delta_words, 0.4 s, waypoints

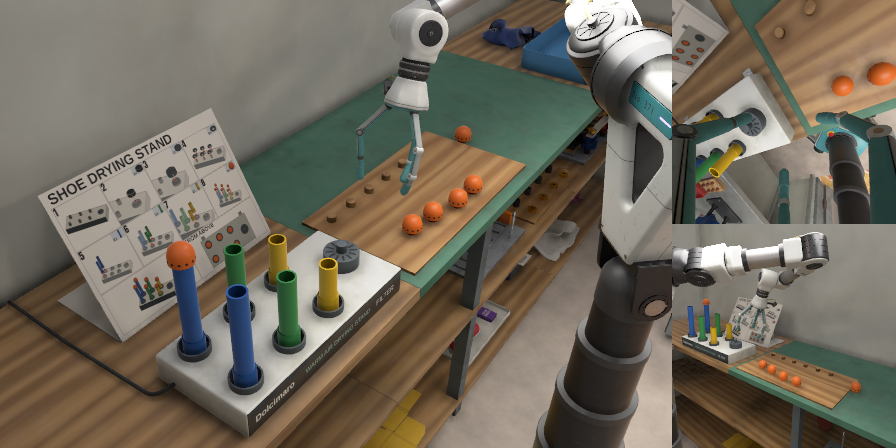R 113 731 1164, -18 94 -30, 98 14 -13, 101, tips 0 -57 200, 49 29 199, -49 29 199. Base. Camera 1742, 1 58 81, 100 -1 0

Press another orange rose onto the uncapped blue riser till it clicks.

R right 104 down 68 away 112 tipaway 16 ccw 9 tipright 8 open 1t500500500i500500500m500500500
